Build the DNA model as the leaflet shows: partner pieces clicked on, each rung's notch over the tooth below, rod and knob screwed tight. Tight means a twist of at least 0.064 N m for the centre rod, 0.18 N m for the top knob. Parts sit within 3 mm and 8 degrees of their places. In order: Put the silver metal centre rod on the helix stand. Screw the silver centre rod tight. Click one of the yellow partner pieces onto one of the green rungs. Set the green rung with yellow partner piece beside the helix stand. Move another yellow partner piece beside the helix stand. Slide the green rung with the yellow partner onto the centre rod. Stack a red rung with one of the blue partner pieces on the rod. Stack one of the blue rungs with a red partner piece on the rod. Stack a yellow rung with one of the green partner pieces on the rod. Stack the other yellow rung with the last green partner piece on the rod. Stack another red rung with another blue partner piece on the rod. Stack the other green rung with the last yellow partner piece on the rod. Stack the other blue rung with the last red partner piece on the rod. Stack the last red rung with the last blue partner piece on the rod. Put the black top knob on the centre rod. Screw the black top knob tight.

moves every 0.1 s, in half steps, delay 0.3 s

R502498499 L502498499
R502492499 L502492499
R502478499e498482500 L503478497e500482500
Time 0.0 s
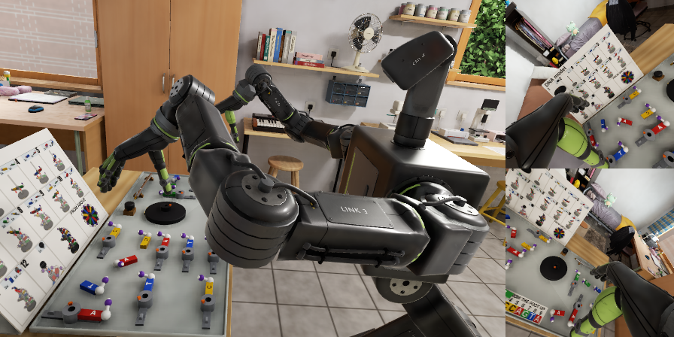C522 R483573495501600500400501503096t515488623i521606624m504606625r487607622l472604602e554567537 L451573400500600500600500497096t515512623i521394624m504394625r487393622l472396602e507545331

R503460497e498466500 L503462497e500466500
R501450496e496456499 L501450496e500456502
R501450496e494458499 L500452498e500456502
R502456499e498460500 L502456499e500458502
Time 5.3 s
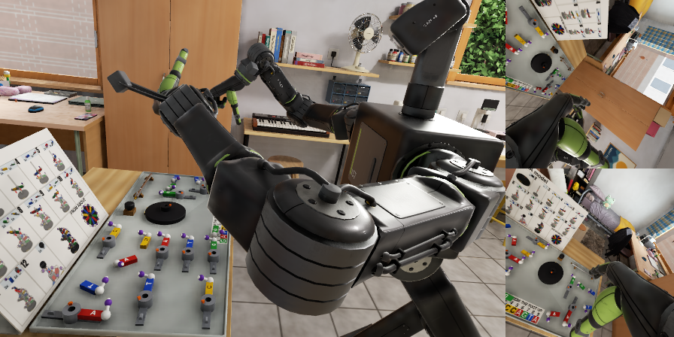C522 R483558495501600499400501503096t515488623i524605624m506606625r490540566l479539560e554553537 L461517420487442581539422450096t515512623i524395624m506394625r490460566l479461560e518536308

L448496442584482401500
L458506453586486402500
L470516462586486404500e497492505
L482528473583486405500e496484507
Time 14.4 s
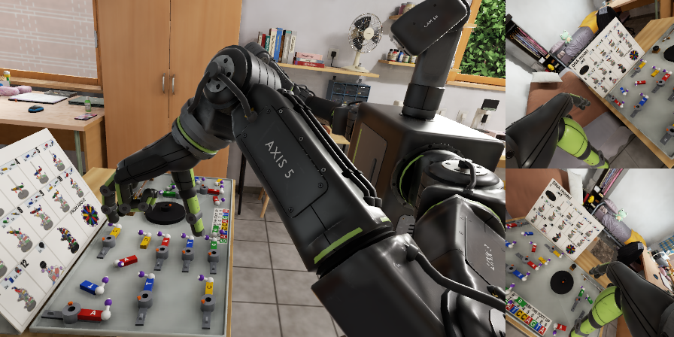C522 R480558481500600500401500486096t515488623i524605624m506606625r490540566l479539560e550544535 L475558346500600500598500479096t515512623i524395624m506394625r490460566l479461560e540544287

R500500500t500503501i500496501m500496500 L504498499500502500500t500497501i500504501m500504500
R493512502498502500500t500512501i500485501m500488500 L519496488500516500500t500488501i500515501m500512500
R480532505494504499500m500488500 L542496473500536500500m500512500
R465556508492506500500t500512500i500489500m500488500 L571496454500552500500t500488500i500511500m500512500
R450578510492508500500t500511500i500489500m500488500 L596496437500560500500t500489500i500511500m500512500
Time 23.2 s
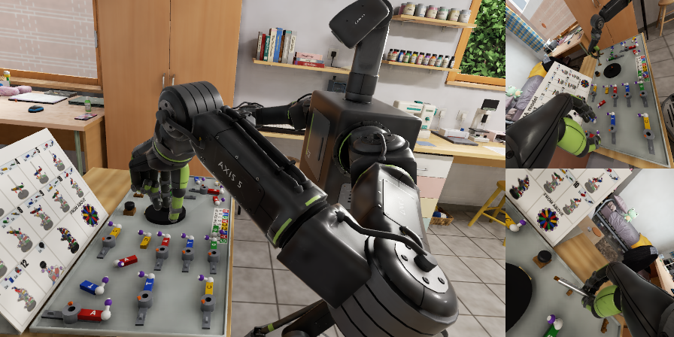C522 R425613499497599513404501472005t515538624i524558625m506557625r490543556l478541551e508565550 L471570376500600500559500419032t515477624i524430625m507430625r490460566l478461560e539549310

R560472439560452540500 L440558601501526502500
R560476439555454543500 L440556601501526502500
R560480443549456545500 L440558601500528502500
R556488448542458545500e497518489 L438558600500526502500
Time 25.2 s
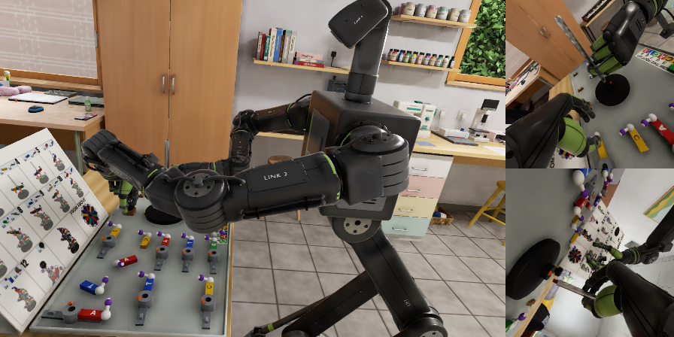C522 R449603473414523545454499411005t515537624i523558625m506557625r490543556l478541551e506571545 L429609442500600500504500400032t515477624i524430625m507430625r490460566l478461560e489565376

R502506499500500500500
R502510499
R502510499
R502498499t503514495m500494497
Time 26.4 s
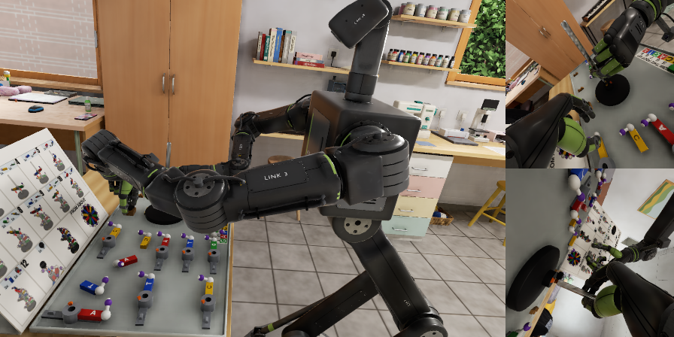C522 R449606472414526543454493411004t515537624i524557625m507556625r490543556l478541551e508573546 L429609442500600500504500400032t515477624i524430625m507430625r490460566l478461560e489565376

R500480498
Rt502512495i498494498
R502498499
hold
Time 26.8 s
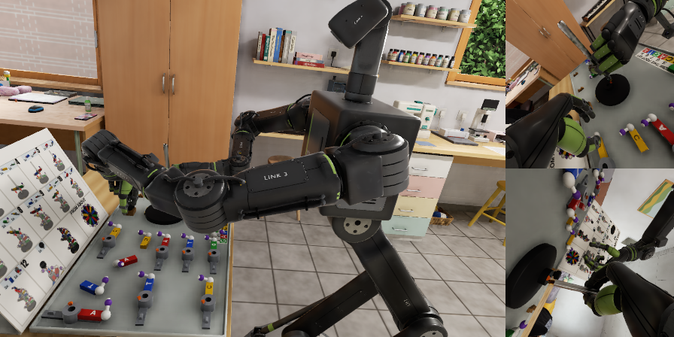C522 R449603472414526543454493411000t515545622i524552624m506552623r490543556l478541551e508572546 L429609442500600500504500400032t515477624i524430625m507430625r490460566l478461560e489565376

Rt502512495
hold
hold
Ri499493497m500495498
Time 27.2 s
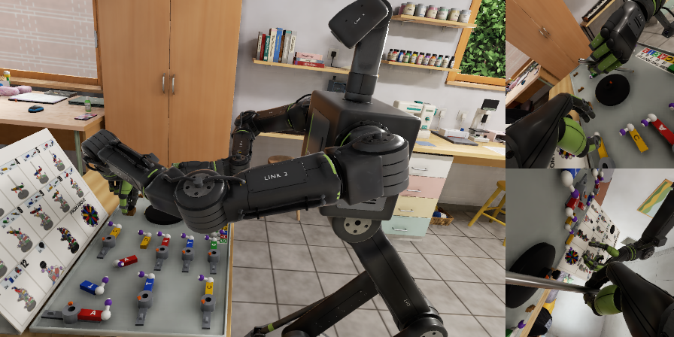C522 R449603472414526543454493411000t515545622i523553624m506552623r490543556l478541551e508572547 L429609442500600500504500400032t515477624i524430625m507430625r490460566l478461560e489565376

hold
hold
hold
hold
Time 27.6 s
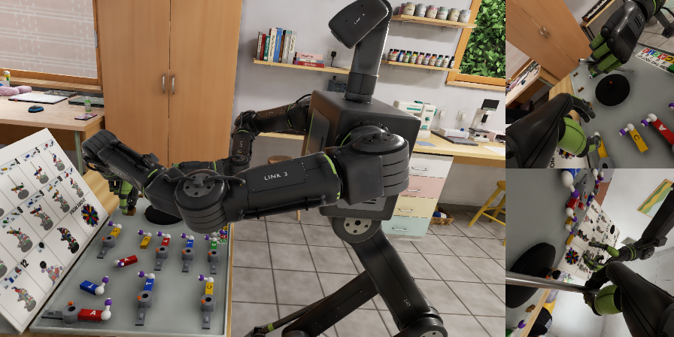C522 R449603472414526543454493411000t515546622i523553624m506552623r490543556l478541551e508572547 L429609442500600500504500400032t515477624i524430625m507430625r490460566l478461560e489565376

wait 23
L507482512494478499500t500495500i500505500m500505500
L512466526484456498500
R502496499 L515458532481442495500t500496499i500502499m499502499
L514454534479432493500t501485496i499507498m499507497r500499498l501500498
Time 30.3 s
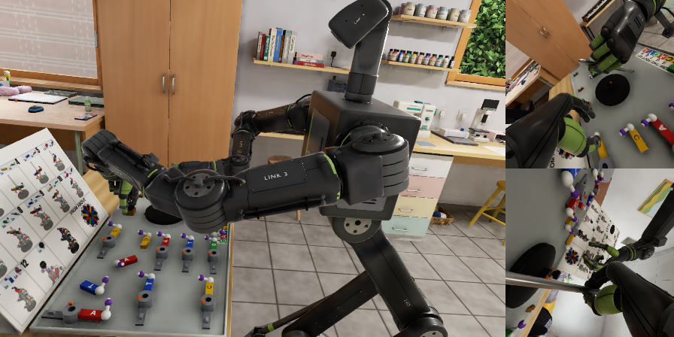C522 R449603472414526543454493411000t515546622i523552624m506552623r490543556l478541551e508572546 L429609442500600500504500400032t515477624i524430625m507430625r490460566l478461560e489565376

L514454534478424488500t500495499i500503499m500503499r500499500l501500500
L512456536477420484500t501488497i499507499m500507499r500500498l500500498
L510458533481416479500t502485494i499509497m500508497r500500497l500500497e492436574
L513456532483416477500t499507502i500497501m500497501r500500501l500500501e497422580
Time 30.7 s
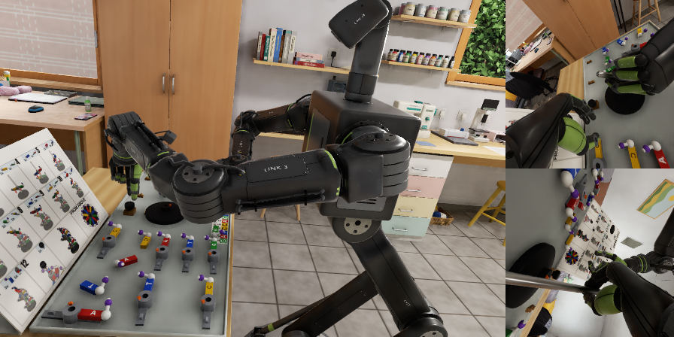C522 R449603472414526543454493411000t515546622i523552624m506552623r490543556l478541551e508572546 L432601448507599487544486411019t515469623i524435624m506435624r490460565l479461559e487559377

Re500502498 L511454530487418476500l500500502e507432582
L513456530492420475500m500493503r500500502l500500502e515454588
L518458529496426476500r500500501e519468583
L520464528499436479500
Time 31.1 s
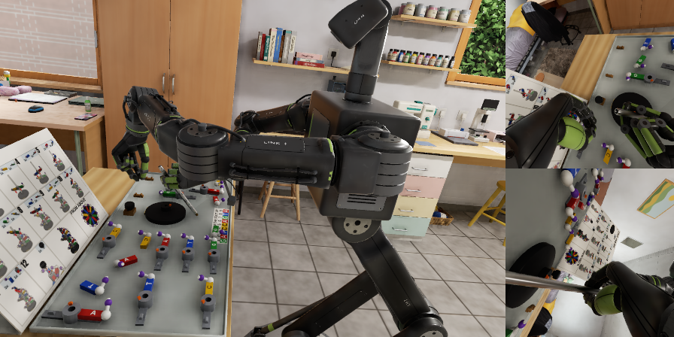C522 R449603472414526543454493411000t515546622i523552624m506552623r490543556l478541551e508572546 L435592456532594484583465456000t517457620i523443623m506442622r490460563l479461557e485545391

L520482519502450484500
L518500511503464488500
L514508501501482494500e500500500
L511508499e496496499
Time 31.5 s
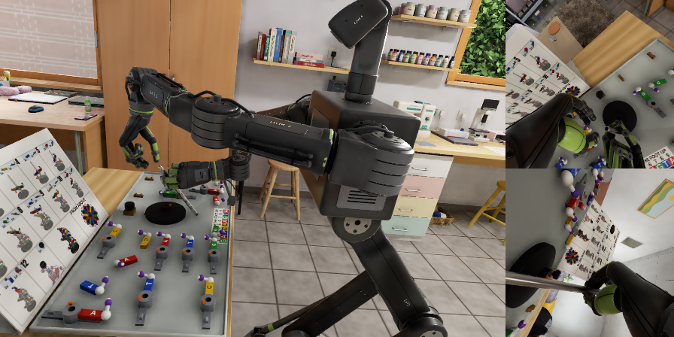C522 R449603472414526543454493411000t515546622i523552624m506552623r490543556l478541551e508572546 L439583464552585505585448506020t515471624i523436625m506436625r490460566l478461559e489537408

L507504498500500500500e500498500
hold
hold
hold
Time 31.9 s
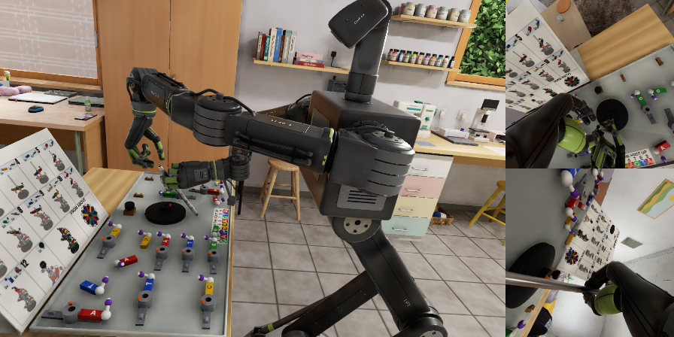C522 R449603472414526543454493411000t515546622i523552624m506552623r490543556l478541551e508572546 L441584466555582515580443520020t515471624i523436625m506436625r490460566l478461559e489537408

hold
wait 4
L512508501
L517520504
L518524502
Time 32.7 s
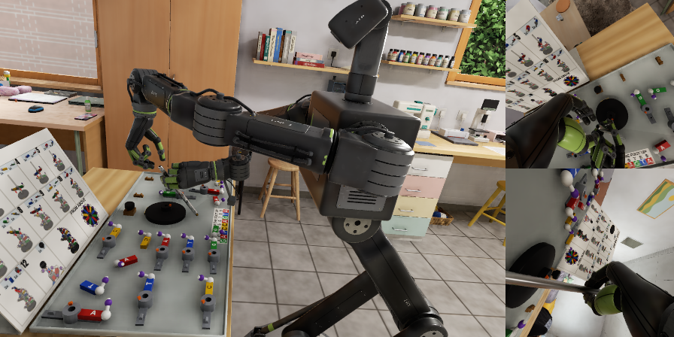C522 R449603472414526543454493411000t515546622i523552624m506552623r490543556l478541551e508572546 L442585466555582515580443520020t515471624i523436625m506436625r490460566l478461559e489537408

L516520500
L515512499
L510508500
hold
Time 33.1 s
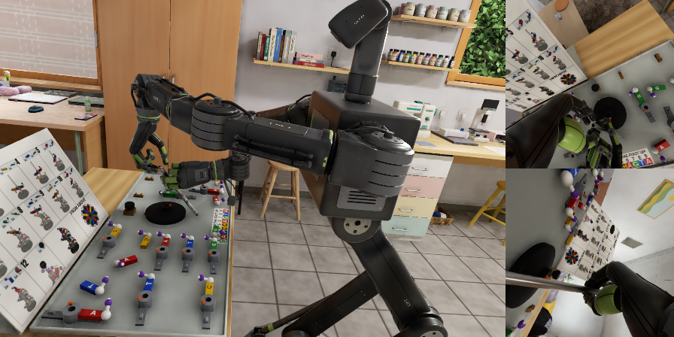C522 R449603472414526543454493411000t515546622i523552624m506552623r490543556l478541551e508572546 L444588467555582514580443520020t515471624i523436625m506436625r490460566l478461559e488539406

hold
hold
L505498497t500495500i500503500m500505500
Lt500499500
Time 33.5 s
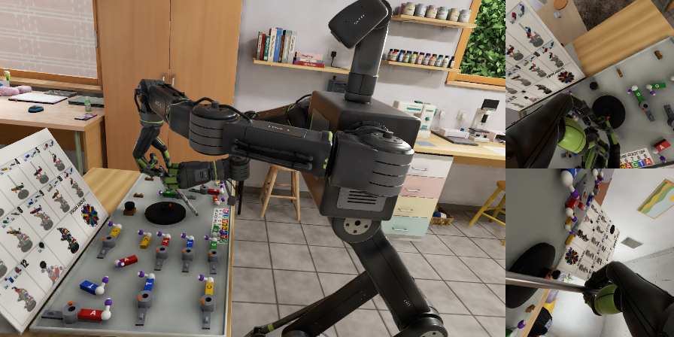C522 R449603472414526543454493411000t515546622i523552624m506552623r490543556l478541551e508572546 L446591467555582515580443520021t515471624i523436625m506436625r490460566l478461559e488541405

Li500504500m500505500
Lt500501500i500504500m500505500
Li500504500m500505500
Rt500498502i500499501m500499502r501497510l501498509 Li500504500m500505500
Li500504500m500505500
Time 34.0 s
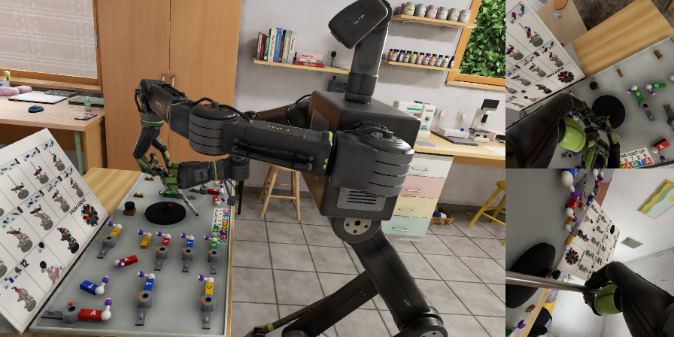C522 R449603472414526543454493411000t515546622i523552624m506552623r489543556l478541551e508572546 L446591467555582515580443520016t515470625i523439625m506440625r490460566l478461559e488540404

Ri500498501 Li500504500m500505500
Rt500506498i499497499m500498499r500500502l500500501 Li500505500
Rt501514495i498493497m499494497r500501498l500500497 Li500505500
Rt502520492i497490496m499491496r500500497l501500497 Lt500496499i500501499m500501499
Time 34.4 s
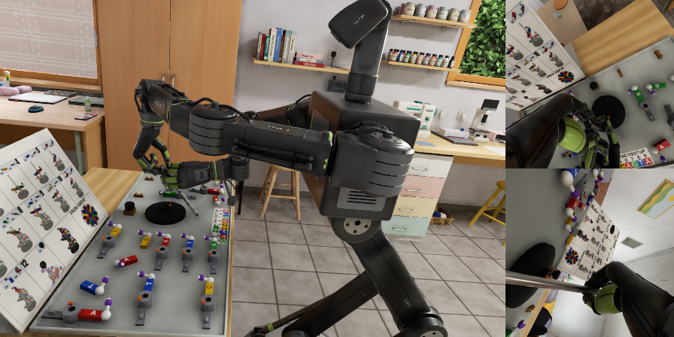C522 R449603472413526543454493411000t515543624i524553625m506552625r490540563l479539558e508572546 L446591467555582515580443520010t515470625i523443625m506446625r490460566l478461559e488541404

R502498499t502518492i498491496m499491496r500500497 Lt500489497i499502498m500504497r500500498l501500499
R506502499r500500497l501501498 Lt501482495i498505497m499507496r500500497l501500497
R508506500l500500498 Lt501481494i498508497m499508496
Rt502517493r500500497l500500498 Lt500488497i499506498m499505498r500500497l501500497
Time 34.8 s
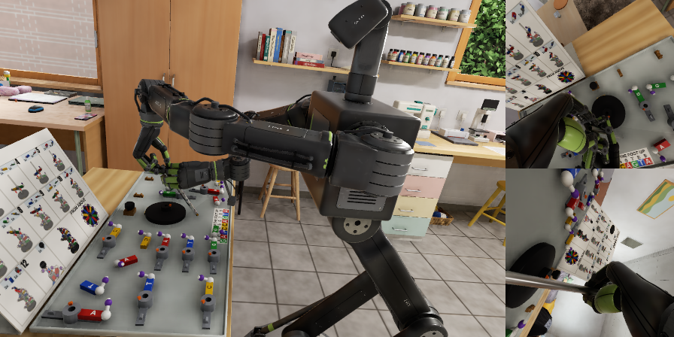C522 R449603472413526543454493411000t515545623i523552625m506550625r490540563l479539557e508572546 L446591467555582515580443520007t516470625i524447626m506450625r490460566l478461559e488540405

Rr500500497l500500498 Li498508497m500504498r500500497
Rl500501498 Lt500490497i498511496m500502500l500500498
Rr499501498l500501498 Lt501489497r500500497l500500498
Rl500501498
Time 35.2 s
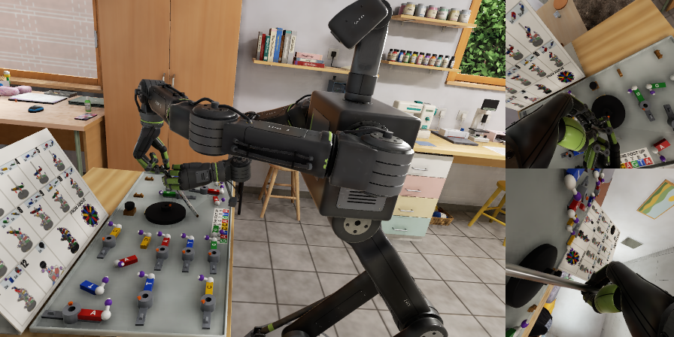C522 R450604472414526543454493411000t515546623i524551625m506550625r491540560l479540555e508573547 L446591467555582514580443520000t516464624i524445625m505454623r490460563l479460556e488541404

Rr500501499 Lt501488496r500499497l500499498
Rr500501499l500501499
Rr500501499l500501499
Rr500501499 Lt502488496i496511496m500502499r499499499l500499499
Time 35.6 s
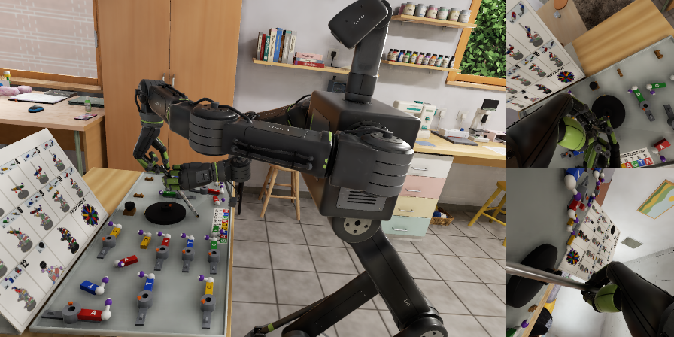C522 R450604472414526543454493411000t515546623i524552625m506550625r490541557l479541552e508573547 L446591467555582514580443520000t515464624i525447625m506454624r490460559l479460554e487541404

Rr500501499
R503496497
Lt503488496r500499499l500499499
hold
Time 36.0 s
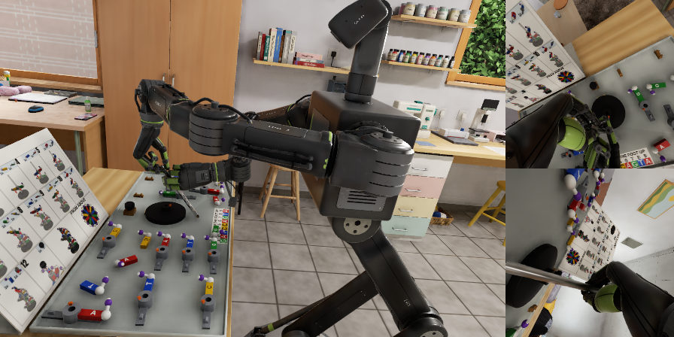C522 R450604472414526543454493411000t515546623i524552625m506550625r490542556l478542551e508573547 L446591467555582514580443520000t514464624i525447625m506454624r490459557l479459552e487541404

R503498497
hold
Li497512495m500501500r500499499
R501500496t501510495i498496498m500498497r500500501l501499501
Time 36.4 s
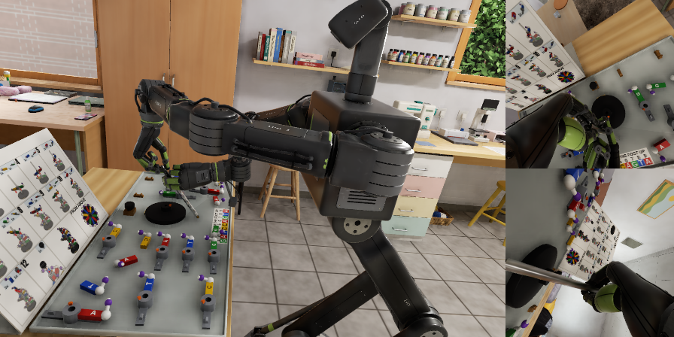C522 R450604472414526543454493411000t515546623i524552625m506550625r490543556l478542551e508573546 L446591467555582515580443520000t515464624i524446626m506455624r490458556l478458551e487541404

R502502492t500490501i501510501m501513501r500499503l501498503
R509500490t499471502i501520501m501526501r500498508l501498507
R517496488t500471502i500526501m500522501r500499505l500499504
R529490482t500476500i499519500m500518500r500499503 L499486498t503488496i496513494
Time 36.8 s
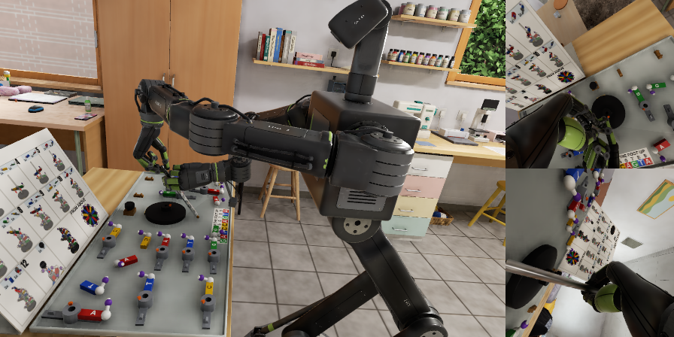C522 R450604472414526543454493411000t515546623i524552625m506550625r490543556l478542551e508573546 L446591467555582514580443520000t515464624i525447626m506454624r490457556l478458551e487541404

R540486479t500489499i499510499r500500502l500500502 L495470497
R543486478 L494448499500500508500
R538488481t500499500r500500502 L497426503497500520500
R526490488r500500502l500500501 L502422507495500530500
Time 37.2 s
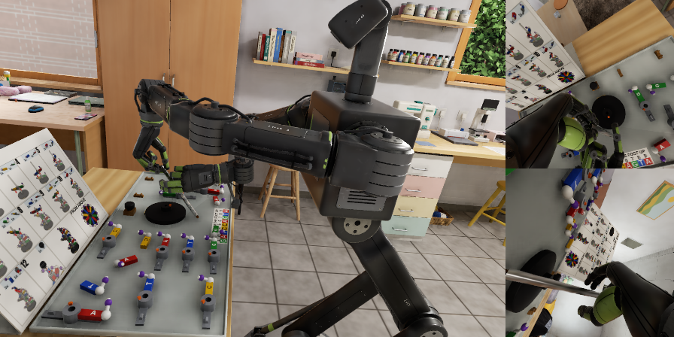C522 R453604469414526543454493411043t515518625i524577626m506576625r490541562l479540556e507575544 L446590467555582515580443520000t515464624i525447626m506454624r490457556l478458551e488540405

R512494495l500500501 L508432508496500532500t505486495
L515448508496500532500t505484495i495513494m500503499
Rl500499501 L517462506496500532500t505482493i494514493m500503498e502466482
L517476506496500532500i494515493e503470486
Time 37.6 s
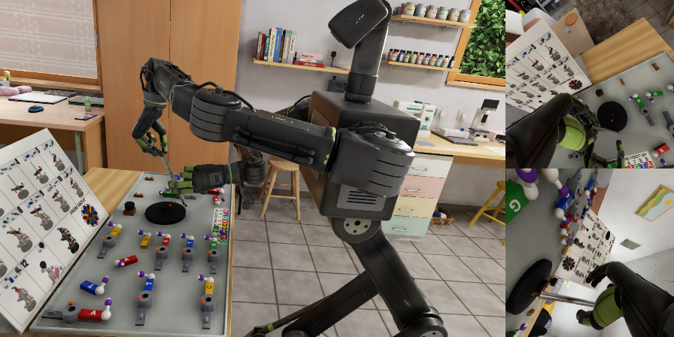C522 R461601466413526543454493411052t515513625i524580625m506580625r490541565l479540558e507578541 L444576468543589513587455521000t514464624i525448625m506454624r490457555l478458551e488532404

Re496492499 L517488506497500530500i497514494m500501499e504478491
L517498506496500524500i501515494m501496502
L516506504497500520500t499483494i501518493m501494504
L510510502499500514500t498484495i496521491m500498502
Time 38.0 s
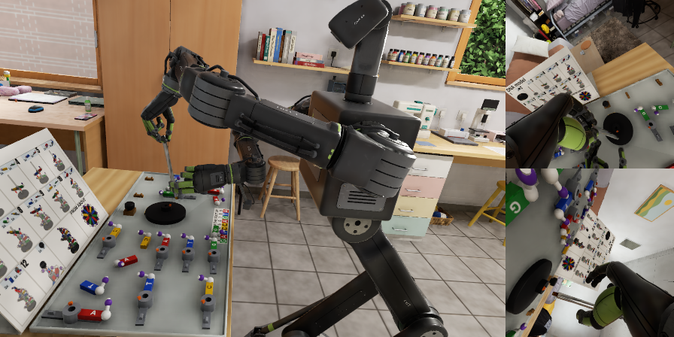C522 R461601466414526543454493411052t515513625i524580625m506580625r490541566l478539560e507578541 L446568470520598510595479522000t518464624i519444626m505458622r490457555l478458551e489524399

L504508499
L502504499i497518492
Lt498483493i500517493m501496502
Li498519491
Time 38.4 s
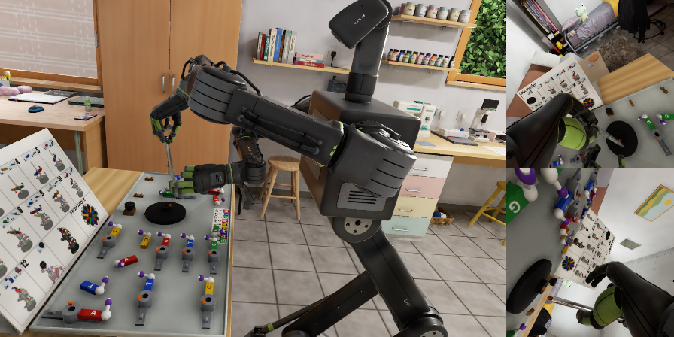C522 R461601466414526543454493411052t515513625i524580625m506580625r490541566l478539560e506577541 L448570471505600508597493522000t519462623i524444626m506456623r490457555l478458551e489523398

Li495519492m500499501
Lt500486494i498516493
L505496497500500508500t498488495i503517494m501492505
L509494498503500521500t497489496i500515494
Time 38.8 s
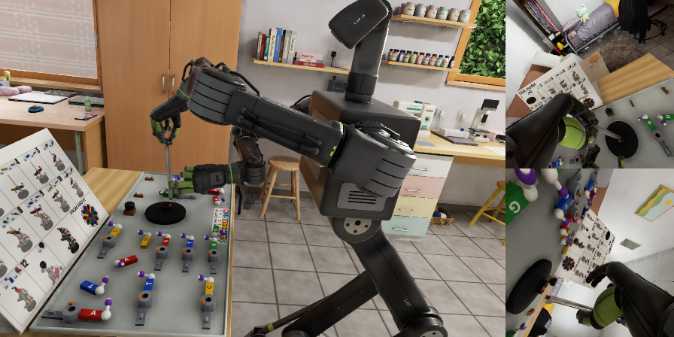C522 R461601466414526543454493411052t515513625i524580625m506580625r490541566l478539560e506577541 L448571471504600507597494523000t516462624i523444626m506456623r490457555l478458551e489523398

L511496499503500528500t500491497m501498501
L509502498502500525500t501492498
L507504498502500519500t501493498e497512497
L504506499501500511500i497512496e494524499
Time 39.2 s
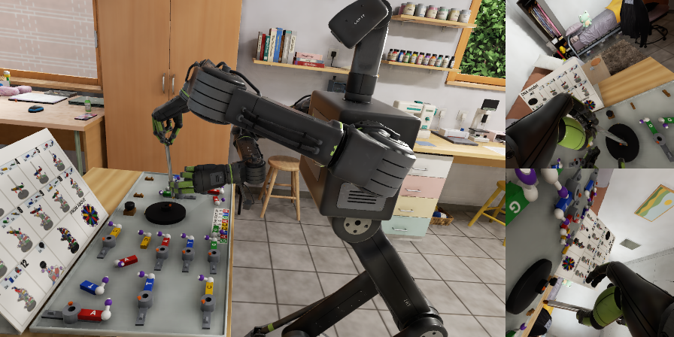C522 R461601466414526543454493411052t515513625i524580625m506580625r490541566l478539560e506577541 L449570472497600508597502522000t514461623i526446626m506455625r490457555l478458551e489522397

L502504499501500504500m500497502
L503502497500500502500
hold
Lt502493498m501498501
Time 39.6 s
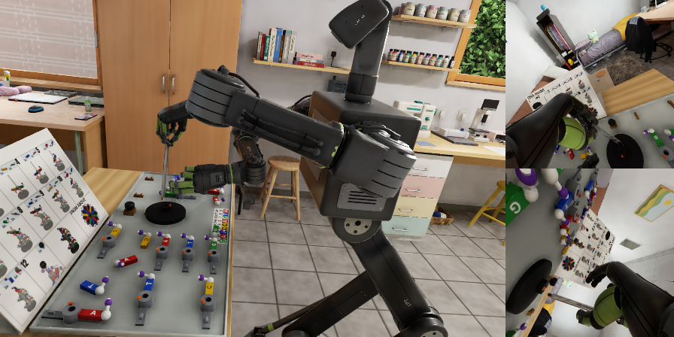C522 R461601466414526543454493411052t515513625i524580625m506580625r490541566l478539560e506578541 L449572472482598510596515523000t515462624i525445626m506456624r490457555l478458551e488524396

L502496499
L500494498497500495500
L499492498492500490500m500497501
L499494498490500489500
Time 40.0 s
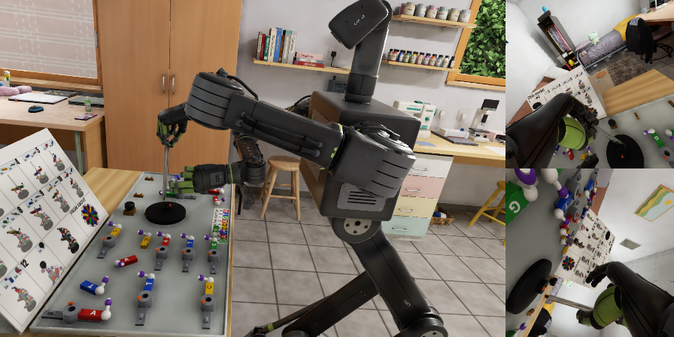C522 R461601466414526543454493411052t515513625i524580625m506580625r490541566l478539560e506578541 L449572472481598509596516522000t514462624i525446626m506455624r490457555l478458551e488525396

L500498498492500492500
hold
L503500497
hold
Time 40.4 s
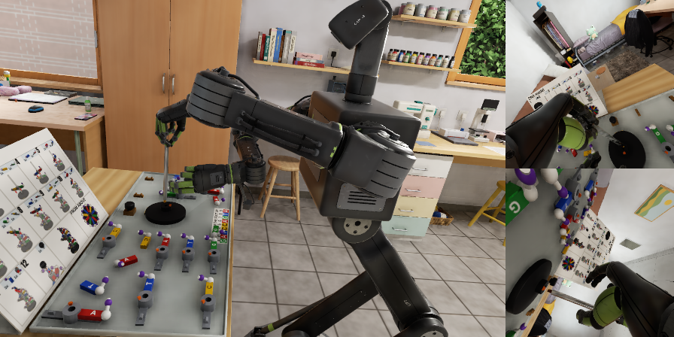C522 R461601466414526543454493411052t515513625i524580625m506580625r490541566l478539560e506578541 L449572471487599505597512522000t515462624i525446626m506455624r490457555l478458551e488524398

hold
Lt503493498
L500498500
L500500500
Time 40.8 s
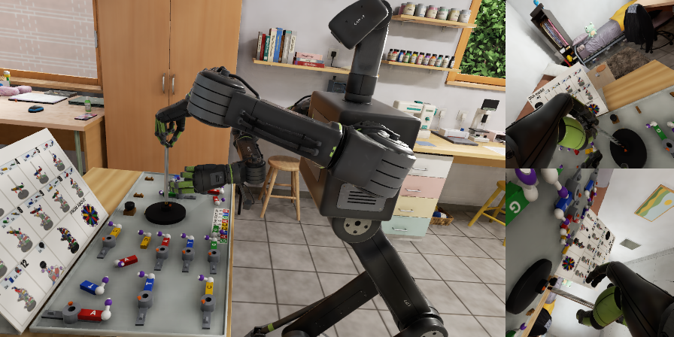C522 R461601466414526543454493411052t515513625i524580625m506580625r490541566l478539560e506578541 L449572471489599503597510522000t515462624i525446626m506455624r490457555l478458551e489525399

L502504500
L502504499
L502506499
L503508497
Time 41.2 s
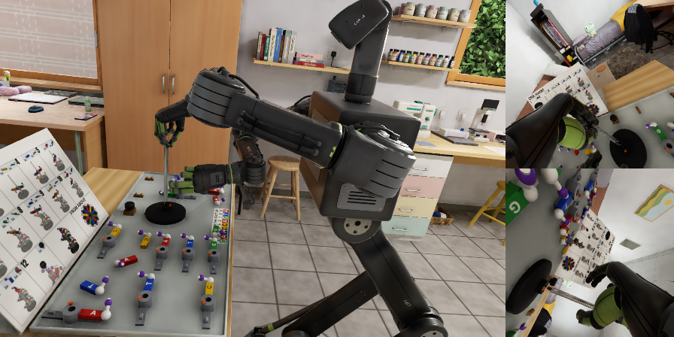C522 R461601466414526543454493411052t515513625i524580625m506580625r490541566l478539560e506578541 L448572471489599503597510522000t515462624i525446626m506455624r490457555l478458551e488525399

L503508497
L502496499
L500496498
L500498498
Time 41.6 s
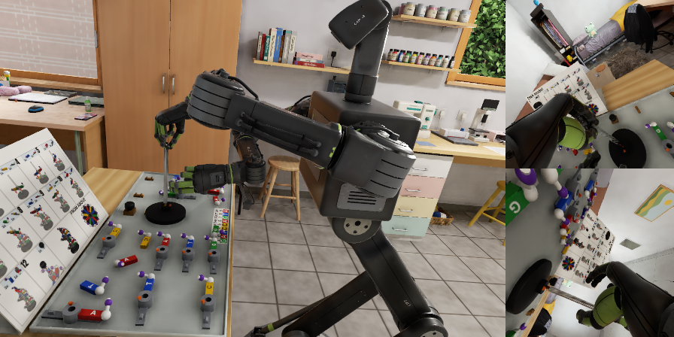C522 R461601466414526543454493411052t515513625i524580625m506580625r490541566l478539560e506578541 L448574472489599503597511522000t515462624i525446626m506455624r490457555l478458551e488526399

hold
hold
hold
hold
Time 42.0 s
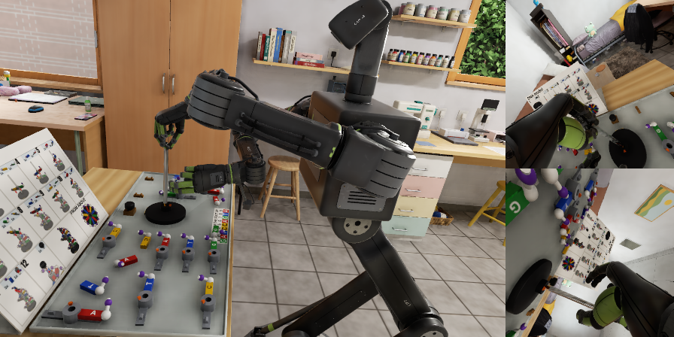C522 R461601466414526543454493411052t515513625i524580625m506580625r490541566l478539560e506578541 L448574471489599503597510522000t515462624i525446626m506455624r490457555l478458551e488526399

L503496503t504493498
hold
L504502501
L502508499
L502510499
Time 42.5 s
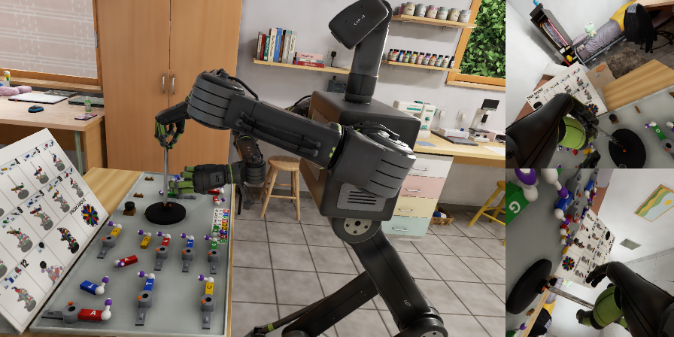C522 R461601466414526543454493411052t515513625i524580625m506580625r490541566l478539560e506578541 L448574472489599503597510522000t516462624i525446626m506455624r490457555l478458551e488526400

L501508496
L502496499
hold
hold
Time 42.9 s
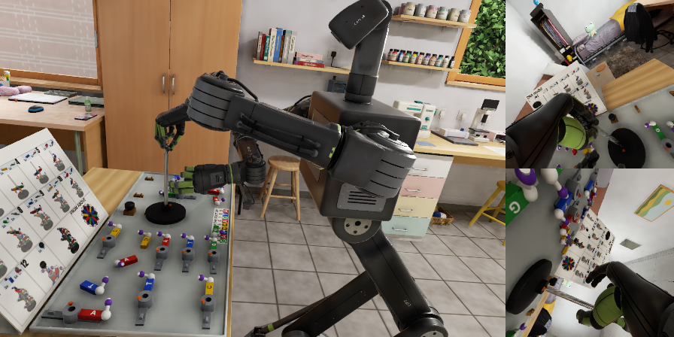C522 R461601465414526543454493411052t515513625i524580625m506580625r490541566l478539560e506578541 L448575472489599503597510522000t516462624i525446626m506455623r490457555l478458551e488527400

hold
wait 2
Lt500504500i500498500m500499500l501500500
Lt501504500m500499500
Li500497500m500500501
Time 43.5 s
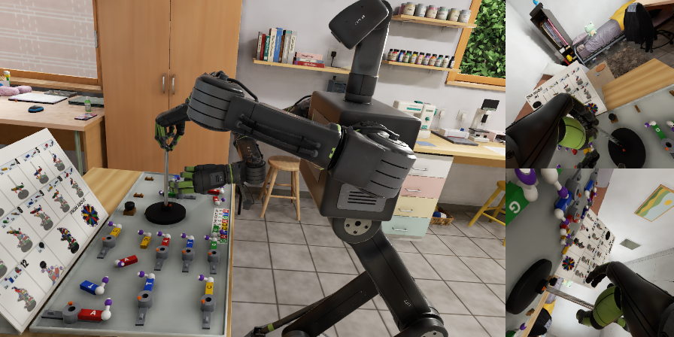C522 R461601466414526543454493411052t515513625i524580625m506580625r490541566l478539560e506578541 L449575472489599503597510522000t516462624i525447626m506455624r490457555l478458551e488527400

L502498500t500505500i500497500m500500501
Lt499506500
Lt498507500i500497500m500499500
Lt498507501i501497501m500499500
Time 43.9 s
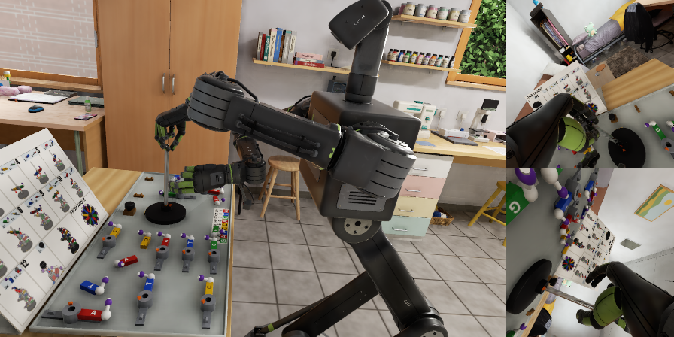C522 R461601466414526543454493411052t515513625i524580625m506580625r490541566l478539560e506578541 L448575472489599503597510522002t517466624i526443626m506456624r490457555l478458551e488527400

Lt499506500i501496501
Li501496501
hold
Li501497500
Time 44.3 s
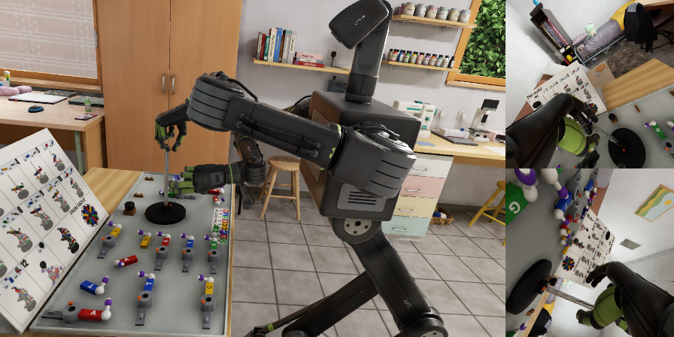C522 R461601466414526543454493411052t515513625i524580625m506580625r490541566l478539560e506578541 L448575472489599503597510522012t515474624i526440627m505456623r490457556l478458551e488527400

hold
R505498497t500505500i500495500m500495500 Lt500495501i497498498m501484502r500502507l500503506
R514494493 L502496499500504500500t500499501i497495498m501469501
R521492489t500505500i500495500m500495500 L503492495m501467501
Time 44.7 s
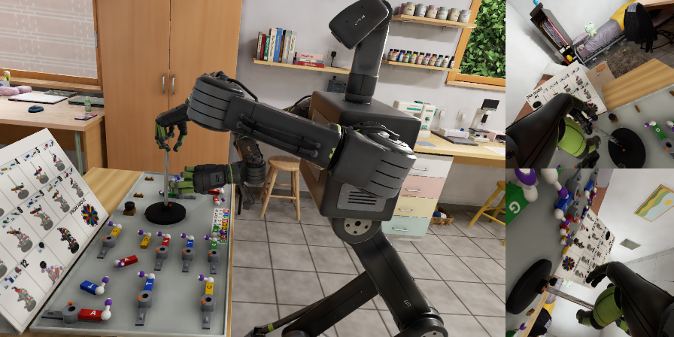C522 R461601466414526543454493411052t515513625i524580625m506580625r490541566l478539560e506578541 L448575472489599503597510522016t515477624i527436627m505456623r490457555l478458551e488527400

R505496495t500502500i500499500m500499500 L506472493i499496500m500476500
R486502505t500508499i500496500m500496499r500500499l501501499 L509452488m500498500r500500502l500500502
R486502507t500503500i500498500m500498500r499500500l501500500 L519450457500506500500m500507501
Rt501510498i499494499m500494499r500500498l500500498 L528458418500514498500r500500502
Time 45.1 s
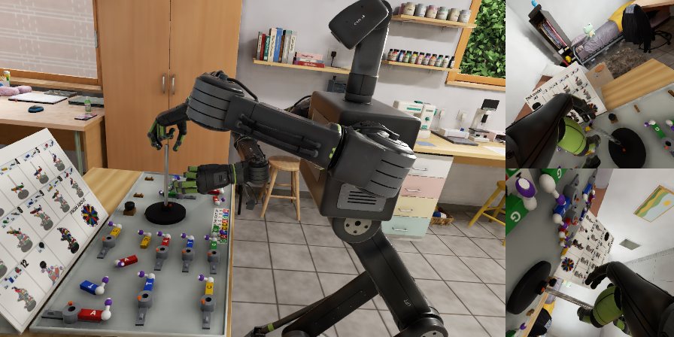C522 R463601464413527543454493411042t515518625i524575625m506575625r490541566l478539560e506579540 L449574471489599503597510520033t515476625i524431625m506425624r490459562l478461557e488527399

Rt500498500i500501500m500500501r500500501l500500501 L534470387499520498500r500500502l501500501e503482371
Ri500501500m500501500 L538480373499526498500m500502500l501500501e515488355
Rl500500501 L540486370499528496500r500501501e527502348
Rm500501500 L542488370499530496500e544514348
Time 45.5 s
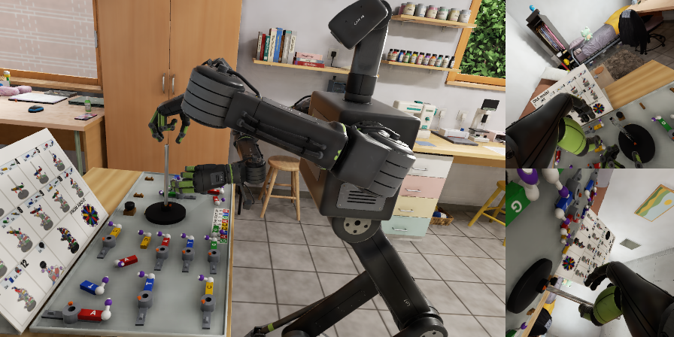C522 R461601466414526543454493411030t516526624i523571625m506571625r490541565l479539559e506578541 L453564460489599504599510513032t515476625i524430626m506429625r490459564l478461558e488522388

L540490370497532495500e562520348
L540492370497534495500e580528353
L540490370497534495500e596534363
L540490370497534495500e614536374
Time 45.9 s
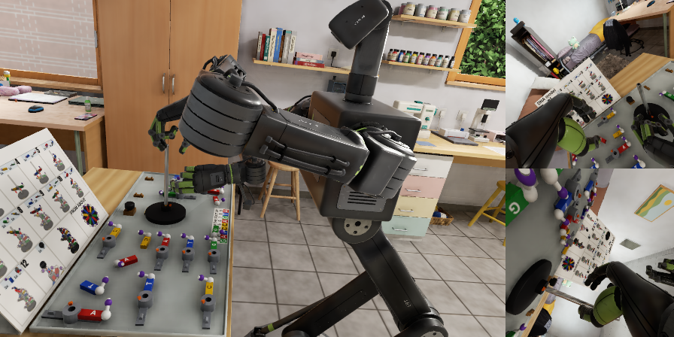C522 R461602465414526543454493411037t515521624i523573625m506573625r490541566l478539560e506578541 L462562431492600505599509491031t515476625i524430626m506430625r490460566l479461559e494522355

L540490372497534495500
L539490374497534497500
L538490373497532497500
L538490373495530497500
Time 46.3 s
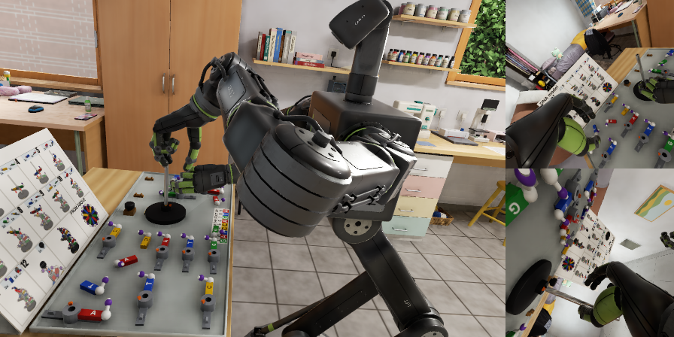C522 R461601465413526543454493411037t515521624i523573625m506573625r490541566l478539560e506578541 L469560406495600504595506469031t515476625i524430626m506430625r490460566l479461559e515528324

L538490373495528497500
L538488378497526497500
L533490401498524500500
L524494428496520499500
